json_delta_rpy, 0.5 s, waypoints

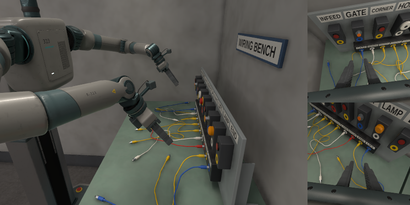R 626 -217 225, 49 31 -82, 54 -84 0, 34. L 656 397 248, 58 1 -81, 1 -100 0, 34. Base. Camera 667 -794 607, -13 91 -38, 99 12 -3

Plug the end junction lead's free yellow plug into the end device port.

{"right": {"position": {"x": -0.7, "y": 100.4, "z": -76.4}, "rotation": {"roll": 0.1, "pitch": -0.3, "yaw": 23.4}}, "left": {"position": {"x": -44.8, "y": 12.9, "z": 72.3}, "rotation": {"roll": -0.1, "pitch": 0.5, "yaw": 0.0}}, "base": {"forward": -0.1, "left": -0.1, "turn_left": 0.0}}
